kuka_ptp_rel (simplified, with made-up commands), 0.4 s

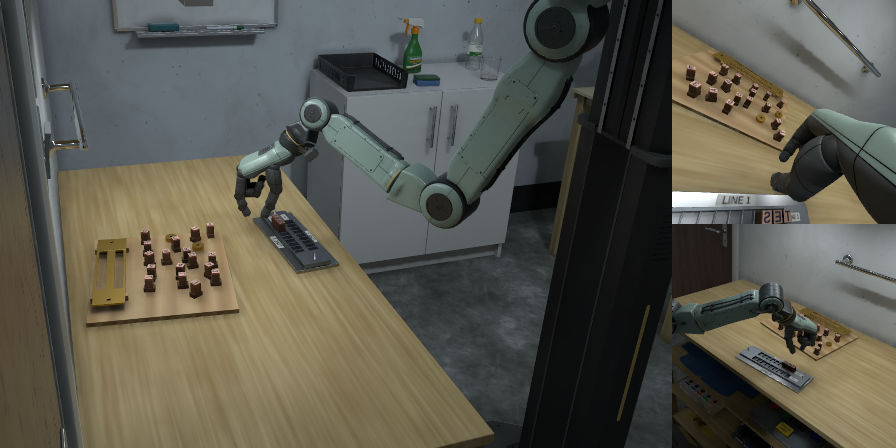R joints 49 19 96 22 -81 -32, 543 -388 74, 6 -1 -100, 97 -24 6, 9, tips 19 36 149, 21 76 150, 8 52 84, -13 49 77. Torso joints 623. Base. Camera 795 1110 774, -26 -86 -43, -96 26 4

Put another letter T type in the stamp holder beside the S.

PTP_REL {A1 -11.46, A2 3.64, A3 -5.52, A4 -23.96, A5 6.62, A6 33.67}
GRIP(9.6)
SET_middle({middle_x 0.1, middle_y -0.2, middle_z 1.3})
SET_ring({ring_x 0.0, ring_y -0.9, ring_z 0.5})
